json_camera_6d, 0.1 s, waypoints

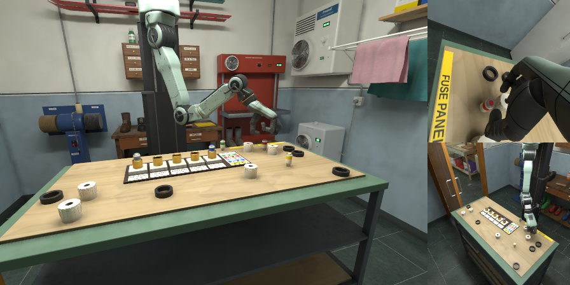R 229 -27 905, 1 96 27, 96 6 -26, 23, tips 22 27 129, 22 86 130, 8 52 90, -13 49 79. Base. Camera 300, -2 -96 -27
{"arm": {"position": [0.229, -0.027, 0.905], "rotation": [0.265, -0.264, 0.927, 0.964, 0.065, -0.257], "gripper": 0.023, "thumb": [0.022, 0.027, 0.129], "index": [0.022, 0.086, 0.130], "middle": [0.008, 0.052, 0.090], "ring": [-0.013, 0.049, 0.079]}, "base": [0.000, 0.000, 0.000]}

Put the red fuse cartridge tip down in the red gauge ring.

{"arm": {"position": [0.234, -0.025, 0.908], "rotation": [0.268, -0.269, 0.925, 0.963, 0.058, -0.262], "gripper": 0.024, "thumb": [0.022, 0.026, 0.129], "index": [0.022, 0.087, 0.130], "middle": [0.008, 0.052, 0.089], "ring": [-0.013, 0.048, 0.079]}, "base": [0.001, 0.000, 0.000]}
